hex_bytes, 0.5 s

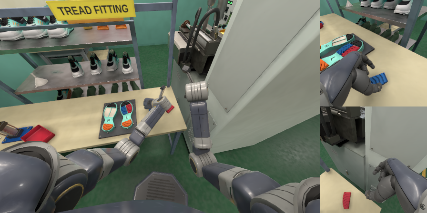R 172 430 419, -23 86 44, 89 1 45, 32, tips 15 14 124, 15 80 126, 6 43 74, -10 40 66, -22 39 59. L -66 628 520, 10 86 50, 97 1 -22, 29, tips 15 -16 124, 15 -77 125, 6 -43 74, -10 -41 66, -21 -39 59. Base. Camera 1505, 0 79 61, 100 0 0

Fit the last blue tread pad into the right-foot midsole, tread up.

800800800800800800A8E8008008008008008008008008008008008008008008007D381286783980777FB28800800800800800800800800800800800800800800800800800800
